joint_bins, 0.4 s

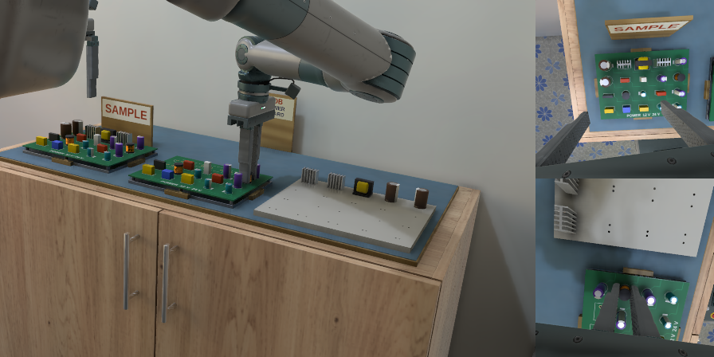R joints 63 37 -79 98 68 -88 -24, 594 -194 47, 0 0 -100, -99 11 0, 19. L joints 66 44 -63 100 74 -102 50, 617 284 169, 0 0 -100, 0 -100 0, 128. Torso joints 776. Base. Camera -573 -622 446, 90 30 -31, 33 -94 8

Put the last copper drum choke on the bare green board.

128 128 128 128 128 128 128 63 128 128 128 128 128 128 128 255 128 128 128 128
